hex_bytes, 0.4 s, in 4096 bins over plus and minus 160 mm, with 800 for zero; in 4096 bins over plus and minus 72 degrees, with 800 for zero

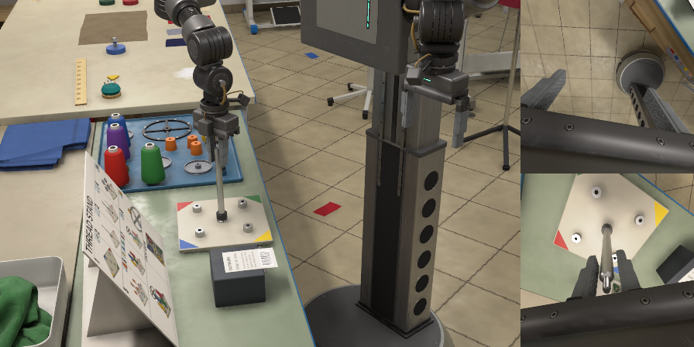R -129 791 1578, 0 100 0, 77 0 -64, 26. L 302 572 1232, 0 100 0, -61 0 79, 110. Base. Camera 984, -2 47 88, 100 3 0

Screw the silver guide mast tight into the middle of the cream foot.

7FC8087F87FC8024B2C2A800800800800800800000800800800
